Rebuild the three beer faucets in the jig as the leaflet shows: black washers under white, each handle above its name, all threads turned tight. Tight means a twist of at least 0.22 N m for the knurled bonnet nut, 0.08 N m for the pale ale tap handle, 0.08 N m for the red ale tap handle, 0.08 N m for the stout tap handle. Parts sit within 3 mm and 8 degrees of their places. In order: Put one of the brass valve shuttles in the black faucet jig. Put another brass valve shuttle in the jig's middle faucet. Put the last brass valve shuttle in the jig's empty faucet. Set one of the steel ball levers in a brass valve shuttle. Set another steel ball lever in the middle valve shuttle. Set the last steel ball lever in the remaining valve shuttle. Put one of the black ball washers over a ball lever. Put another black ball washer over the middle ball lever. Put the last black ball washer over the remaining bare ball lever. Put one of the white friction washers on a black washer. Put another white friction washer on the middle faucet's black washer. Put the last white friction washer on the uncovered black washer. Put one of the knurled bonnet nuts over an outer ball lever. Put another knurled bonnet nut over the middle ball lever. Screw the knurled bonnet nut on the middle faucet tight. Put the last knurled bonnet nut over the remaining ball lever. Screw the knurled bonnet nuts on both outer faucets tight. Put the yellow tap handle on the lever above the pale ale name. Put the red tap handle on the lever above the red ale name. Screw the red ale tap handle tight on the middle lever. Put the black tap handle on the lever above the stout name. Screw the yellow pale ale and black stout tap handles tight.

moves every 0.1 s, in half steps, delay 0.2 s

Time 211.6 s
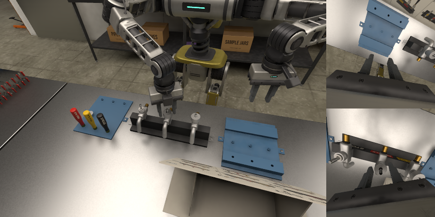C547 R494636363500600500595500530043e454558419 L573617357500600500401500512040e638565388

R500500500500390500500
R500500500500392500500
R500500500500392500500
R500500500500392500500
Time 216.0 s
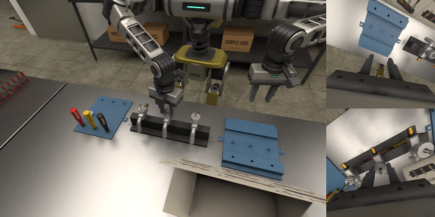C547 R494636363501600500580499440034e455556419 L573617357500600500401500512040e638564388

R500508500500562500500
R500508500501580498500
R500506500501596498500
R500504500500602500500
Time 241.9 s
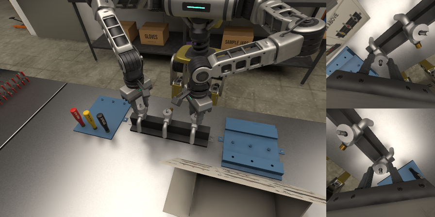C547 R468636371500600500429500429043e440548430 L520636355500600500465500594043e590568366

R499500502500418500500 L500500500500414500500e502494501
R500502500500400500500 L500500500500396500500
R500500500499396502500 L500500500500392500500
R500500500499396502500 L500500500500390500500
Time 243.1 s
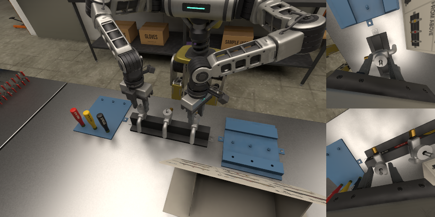C547 R468636372500600500593500463043e436556431 L520636355501600500435500424043e590565366

R500502500500396500500 L500500500500390500500
R500500500500396500500 L500500500500392500500
R500500500500396500500e497504501 L500500500500392500500
R500500500500398500500 L500500500500390500500
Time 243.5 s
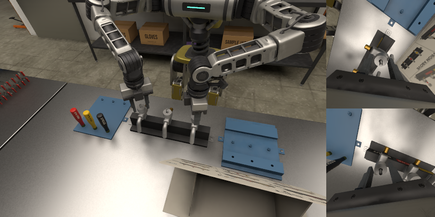C547 R468636372500600500592500539043e434558432 L520636355500600500511500401043e590565366

R500500500500398500500 L500500500500390500500
R500500500500396500500 L500500500500392500500e502494501
R500500500500396500500 L500500500500392500500
R500500500500396500500 L498500499500392500500
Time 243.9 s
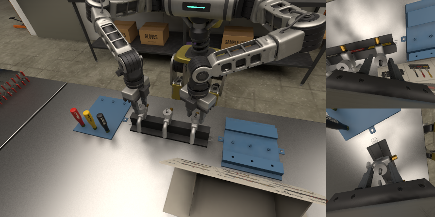C547 R468636372500600500539500592043e434560432 L520636355500600500580500440043e590565366

R500500500500396500500 L500500500500390500500e496492501
R500500500500396500500 L500500500499390502500
R500500500500398500500 L500500500499392502500
R500500500500398500500e500500500 L500500500502392501500
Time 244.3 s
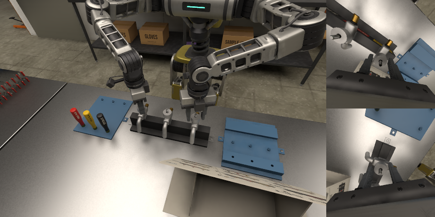C547 R468636372500600500462500593043e433562432 L520636355500600500598500518043e589563366

R500500500500396500500 L500500500502390501500
R500500500500396500500 L500500500500390500500
R500500500500404500500 L500500500500400500500e496490501
R500500500500440500500 L500500500500438500500
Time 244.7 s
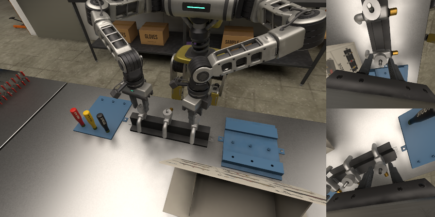C547 R468636371500600500408500540043e433563432 L520636355500600500554500584043e590562367

R500500500500478500500 L500498500500476500500
L500500500
R500500500500500500460 L500500500500500500460
R500500500500500500460 L500500500500502500460
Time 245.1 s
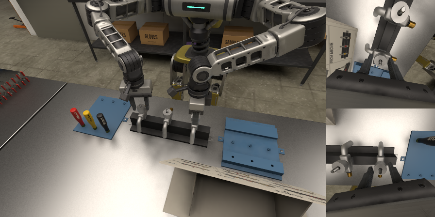C547 R468636372500600500400500504043e433564433 L520636355500600500518500598043e589561367

R500500500500500500467 L500500500500502500490
L500500500500500500490
R500500500500508500500 L500500500500508500490
R500500500500548500500 L500500500500546500500
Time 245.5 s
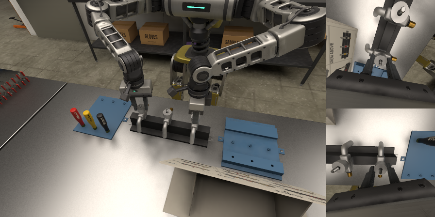C547 R468636372500600500400500504033e433564432 L520636355500600500519500598032e589561367

R500500500500588500500 L500500500500586500500
R500500500500608500500 L500500500500604500500
R498500499500612500500e506486495 L500500500500608500500
R498500499502612501500 L500500500498610499500
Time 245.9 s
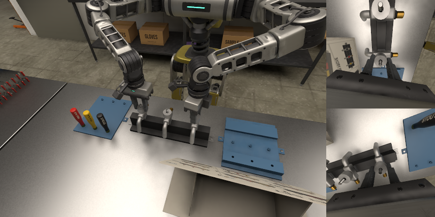C547 R468636372500600500411500546033e433564432 L520636355499600500558500581032e589562367

R498500499500612500500 L500500500498610499500
R498500499500612500500 L500500500500608500500
R498500499500612500500 L500500500500608500500e500500500
R498500499500612500500 L500500500500610500500
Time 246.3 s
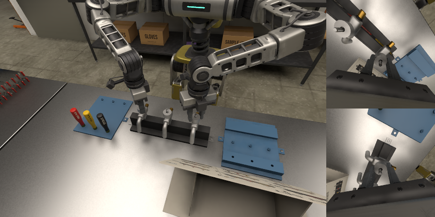C547 R468636372500600500475500597033e433562432 L520636355500600500599500513032e590563366

R498500499502612501500 L500500500498610499500
R497498501502612501500e505488497 L500500500498608499500
R497498501500612500500 L500500500500608500500
R499498502500612500500 L500500500500610500500
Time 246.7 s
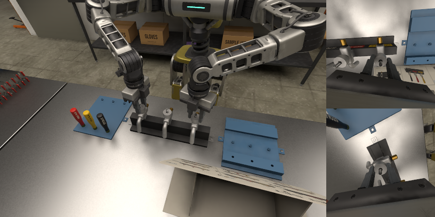C547 R468636371500600500556500583033e434561432 L520636355500600500577500437032e590564366

R499498502500612500500 L500500500500610500500
R499498502502612501500e507484498 L500500500500610500500e498498499
R499498502502610501500 L500500500498608499500
R499498502500610500500 L500500500498608499500
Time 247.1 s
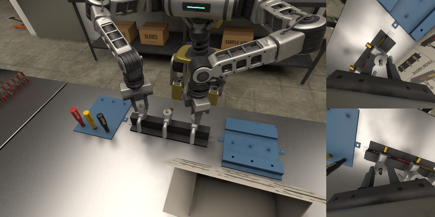C547 R468636371500600500599500514033e434558432 L520636355500600500506500400032e590566366

R499498502500612500500 L500498500500610500500
R499498502500612500500 L500498500500610500500
R500498500500612500500e509482497 L500498500500608500500
R500498500500612500500 L500498500500608500500
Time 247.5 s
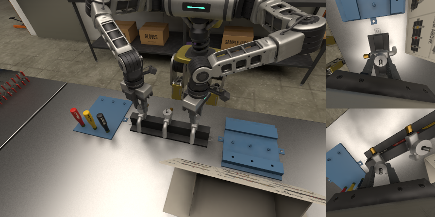C547 R468636371500600500577500436033e436556431 L520636355500600500432500427032e590566366

R500498500500612500500 L499498502500610500500
R500498500500612500500 L499498502500610500500e502496501
R500498500500612500500 L499498502500610500500
R500498500500612500500 L499498502500610500500
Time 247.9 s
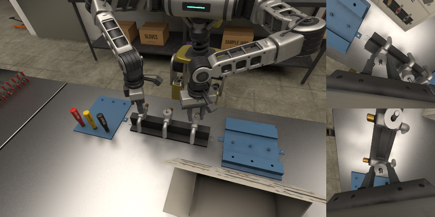C547 R468636371500600500504500400033e437552431 L520636355500600500400500500032e590567366

R500498500500604500500e514480496 L500498500500608500500
R500498500500566500500 L500498500500608500500
L500498500500602500500
L500498500500564500500
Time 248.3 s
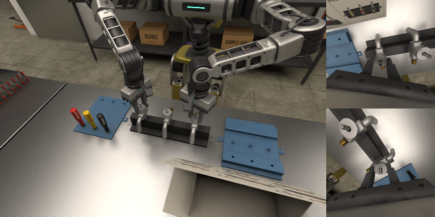C547 R468636372500600500433500426033e440549430 L520636355500600500431500573032e590567366

hold
L500498500500504500500
hold
hold
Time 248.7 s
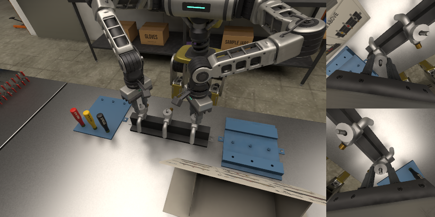C547 R468636372500600500430500429033e440548430 L520636355500600500464500593032e591568366

R500498500500500500510 L500498500500500500511
hold
hold
hold
R500500500500492500500 L502500501500492500500
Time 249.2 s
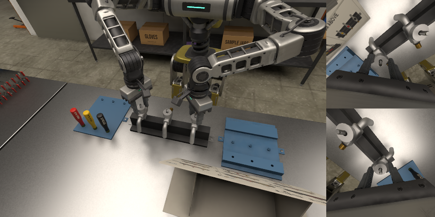C547 R468636371500600500430500429043e440548430 L520636355500600500464500593043e591568366

R500500500500456500500 L502500501500456500500
R502500501500418500500 L500500500500418500500e500494500
R500502500500402500500 L500500500500400500500
R500500500500398500500 L500502500500398500500
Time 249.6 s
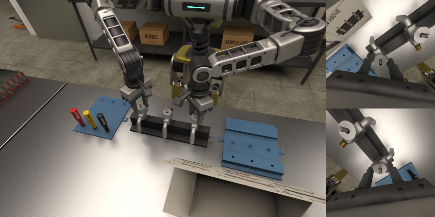C547 R468636371500600500441499420043e440549430 L520636355500600500452500588043e591568366

R499502502500396500500 L500502500500396500500
R500500500500396500500 L500500500500396500500e496492501
R500500500500396500500 L500500500500396500500
R500498500500396500500e496510501 L499498502500396500500
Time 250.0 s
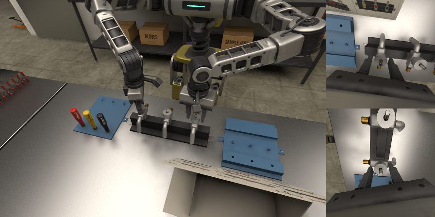C547 R468636371500600499512499401043e437552431 L520636355500600500405500530043e590567366

R500498500500396500500 L499498502502396501500
R500502500500398500500 L500502500500398500500
R500502500500398500500 L500502500500398500500
R500500500500396500500 L500498500500396500500
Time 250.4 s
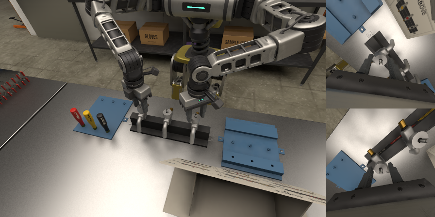C547 R468635372500600500579500438043e436555431 L520636355500600500411500454043e590565366

R500500500500396500500 L500498500499396502500
R500500500500396500500 L500500500500396500500
R500500500500396500500e497506501 L500500500500396500500
R500500500500396500500 L500500500500396500500
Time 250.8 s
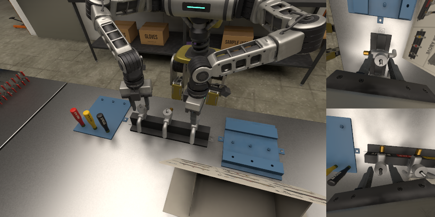C547 R468636372500600500599500511043e435558432 L520636355500600500468500405043e590565366

R500500500500398500500 L500500500500396500500e500494500
R500500500500398500500 L500500500500396500500
R500500500500396500500 L500500500500398500500
R500502500500396500500 L500502500500398500500e497492501
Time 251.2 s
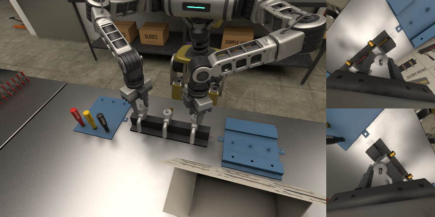C547 R468636372500600500563500577043e434560432 L520636355500600500544500410043e590565366

R500500500500396500500 L500500500500396500500
R500498500500396500500e500502500 L498498499500396500500
R500498500500396500500 L500498500500396500500
R500500500500396500500 L500500500500396500500
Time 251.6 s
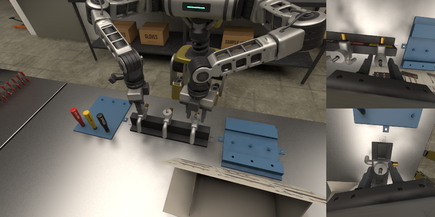C547 R468636372500600500491500600043e433562432 L520636355500600500594500467043e590564366

R500502500500398500500 L500502500500396500500
R500500500500398500500 L500502500500398500500
R500500500500396500500 L500500500500398500500
R500500500500402500500e500500500 L500500500500404500500e496488501
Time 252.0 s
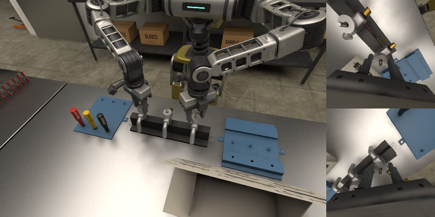C547 R468636371500600500424500564043e433563432 L520636355500600500590500543043e590563367

R500500500500440500500 L500500500500438500500
R500500500500480500500
hold
R500500500500500500460 L500500500500500500460
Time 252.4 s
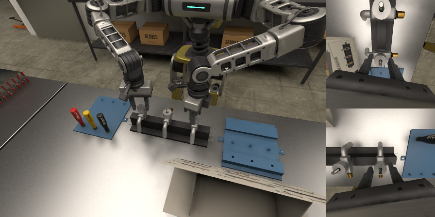C547 R468636372500600500400500505043e433564432 L520636355500600500546500589043e589561367

R500500500500500500460 L500500500500500500460
R500500500500500500468 L500500500500500500460
hold
hold
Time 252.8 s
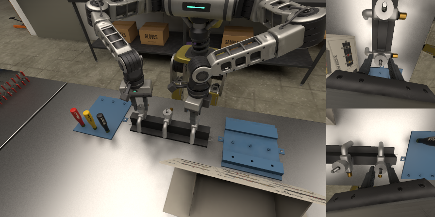C547 R468636372500600500400500504032e433564432 L520636355500600500545500589043e589561367

hold
L500500500500502500460
L500500500500502500490
R500500500500508500500 L500500500500508500490
R500500500500546500500 L500500500500546500490
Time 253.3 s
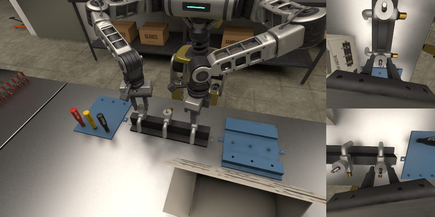C547 R468636372500600500400500504032e433564432 L520636355500600500545500589033e589561367

R500500500500588500500 L500500500500588500500
R500500500500608500500 L500500500500608500500
R500500500500612500500 L500500500500610500500
R500500500500612500500e506488495 L500500500500610500500
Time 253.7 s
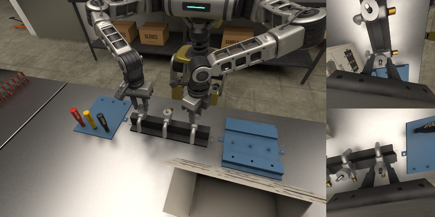C547 R468636372500600500407500537032e433564432 L520636355500600500573500569033e589562367

R500500500500612500500 L500500500500612500500
R500500500500612500500 L500500500500612500500
R500500500500612500500 L500500500500612500500
R500500500500612500500 L500500500500612500500e500500500
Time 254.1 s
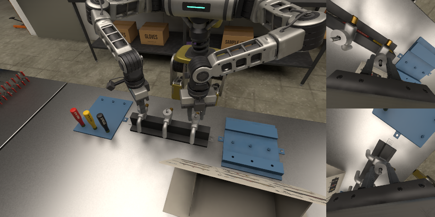C547 R468636371500600500465500594032e433562432 L520636355500600500600500493033e590564366

R500498500500612500500 L500498500500612500500
R500498500500612500500 L500498500498612499500
R500498500500612500500e504486499 L500498500498612499500
R500498500500610500500 L500498500500612500500
